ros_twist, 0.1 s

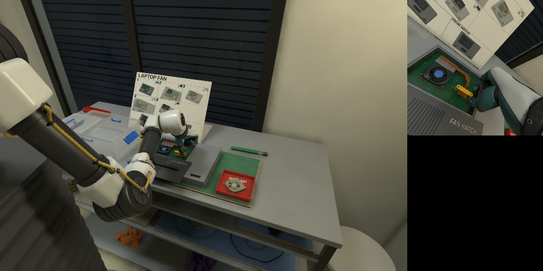R 455 -403 860, 0 0 -100, 95 -31 0, 9, tips 15 30 124, 15 64 126, 6 43 74, -10 40 66, -21 39 60. Base. Camera -274 -514 1406, 84 3 -54, 5 -100 1

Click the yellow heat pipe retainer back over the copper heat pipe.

twist: {linear: {x: 0.016, y: 0.033, z: -0.005}, angular: {x: 0.00, y: 0.00, z: 0.00}}
gripper: {position: 0.002}
thumb: {thumb_x: 0.000, thumb_y: 0.020, thumb_z: 0.000}
index: {index_x: 0.000, index_y: -0.011, index_z: 0.000}
middle: {middle_x: 0.000, middle_y: 0.000, middle_z: 0.000}
ring: {ring_x: 0.000, ring_y: 0.000, ring_z: 0.000}
little: {little_x: 0.000, little_y: 0.000, little_z: 0.000}
cmd_vel: {linear: {x: 0.000, y: 0.000}, angular: {z: 0.00}}
